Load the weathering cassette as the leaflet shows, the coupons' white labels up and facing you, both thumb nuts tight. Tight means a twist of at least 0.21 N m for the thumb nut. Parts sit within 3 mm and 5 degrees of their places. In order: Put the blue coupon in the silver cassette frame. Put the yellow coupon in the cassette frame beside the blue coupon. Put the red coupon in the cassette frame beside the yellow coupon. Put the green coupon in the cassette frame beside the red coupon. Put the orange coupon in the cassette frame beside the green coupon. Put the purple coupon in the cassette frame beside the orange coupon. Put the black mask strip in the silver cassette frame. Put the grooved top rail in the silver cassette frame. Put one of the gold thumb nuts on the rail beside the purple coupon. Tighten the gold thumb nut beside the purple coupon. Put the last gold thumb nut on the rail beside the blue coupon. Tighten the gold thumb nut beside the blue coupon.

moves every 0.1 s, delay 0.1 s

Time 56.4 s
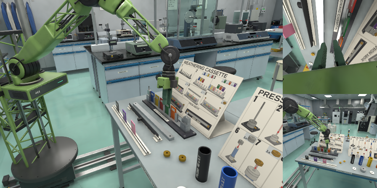C523 R528599451492597478564522573021e447466493

R474500498488468514500
R474500497489468515500
R475500498490467516500
R476500498491467516500
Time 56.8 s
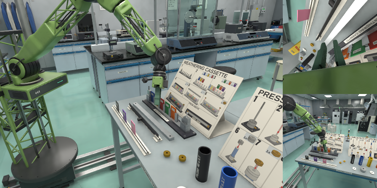C523 R516600450489589456516546587021e445461499

R476500498491468516500
R477501500492468517500
R477501500493468518500
R477500500494468517500
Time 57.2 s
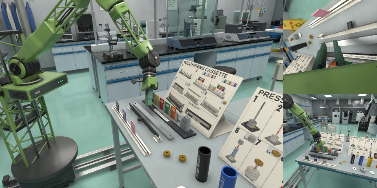C523 R506600449495580440461554575021e443456504

R477501501495469517500
R477502501495469518500
R478502501495469518500
R478502502496470517500
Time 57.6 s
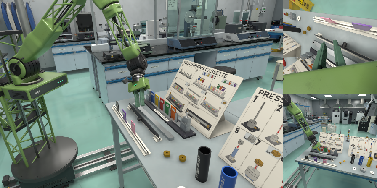C523 R495600449506574433419542540021e439451505

R477502503497470517500
R477503503497470517500
R478503502497471516500
R480502502498474514500
